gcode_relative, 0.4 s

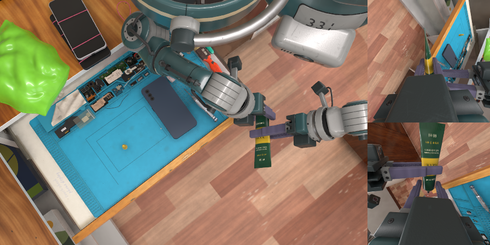R 277 -62 88, -6 51 -86, 7 -86 -51, 38. L 320 -62 77, 11 -65 -75, 0 -75 66, 20. Camera 474 -230 886, -19 -1 -98, -13 99 1

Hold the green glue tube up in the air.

T1 G91 G1 X0.4 Y-2.9 Z5.1 A0.0 B0.0 C0.0 S44.4
T2 G91 G1 X0.0 Y0.0 Z0.0 A0.0 B0.0 C0.0 S13.0
